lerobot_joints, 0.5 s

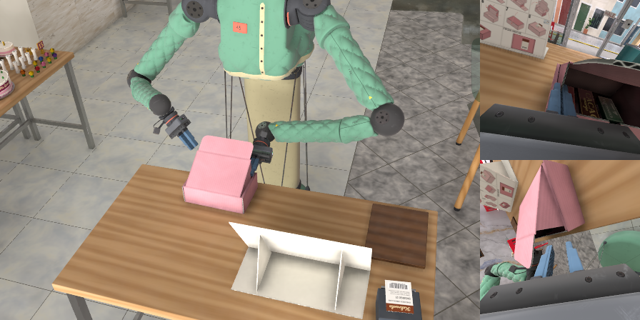R joints -3 44 -19 134 64 -67 56, 508 -154 144, 22 69 -69, -16 -67 -72, 24. L joints 56 43 -113 129 -34 -93 110, 564 108 98, 96 -2 -26, -1 -100 4, 2. Torso joints 797. Base. Camera 2028 635 1346, -74 -29 -61, -32 95 -6
{"right_j1.pos": -3.0, "right_j2.pos": 43.8, "right_j3.pos": -19.0, "right_j4.pos": 133.9, "right_j5.pos": 64.2, "right_j6.pos": -66.6, "right_j7.pos": 56.2, "right_grip.pos": 22, "left_j1.pos": 55.8, "left_j2.pos": 42.6, "left_j3.pos": -113.4, "left_j4.pos": 128.7, "left_j5.pos": -34.5, "left_j6.pos": -93.3, "left_j7.pos": 109.8, "left_grip.pos": 2, "t1.pos": 796.6, "forward.pos": 0.0, "left.pos": 0.0, "turn_left.pos": 0.0}

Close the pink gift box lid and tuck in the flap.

{"right_j1.pos": -6.9, "right_j2.pos": 33.1, "right_j3.pos": -10.3, "right_j4.pos": 120.3, "right_j5.pos": 108.9, "right_j6.pos": -65.9, "right_j7.pos": 44.5, "right_grip.pos": 22, "left_j1.pos": 55.8, "left_j2.pos": 42.6, "left_j3.pos": -113.5, "left_j4.pos": 128.6, "left_j5.pos": -34.6, "left_j6.pos": -93.2, "left_j7.pos": 109.8, "left_grip.pos": 0, "t1.pos": 797.3, "forward.pos": -0.1, "left.pos": -0.2, "turn_left.pos": 0.0}
